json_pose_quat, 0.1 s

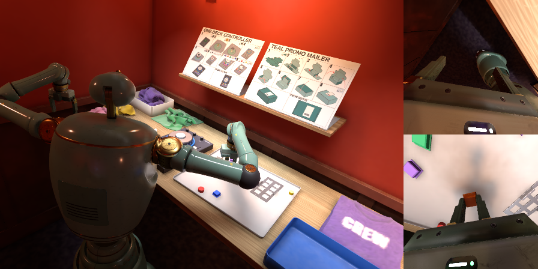R 346 -489 70, 0 -1 -100, 23 -97 1, 25. L 366 399 199, 0 1 -100, 0 -100 -1, 110. Base. Camera -717 -453 826, 87 10 -49, 18 -98 11
{"right": {"position": [0.346, -0.489, 0.070], "rotation": [0.006, 0.993, 0.114, 0.001], "gripper": 0.025}, "left": {"position": [0.366, 0.399, 0.199], "rotation": [0.003, -1.000, -0.001, 0.001], "gripper": 0.110}, "base": [0.000, 0.000, 0.000]}

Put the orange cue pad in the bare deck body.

{"right": {"position": [0.359, -0.432, 0.073], "rotation": [-0.001, 0.984, 0.181, 0.001], "gripper": 0.000}}
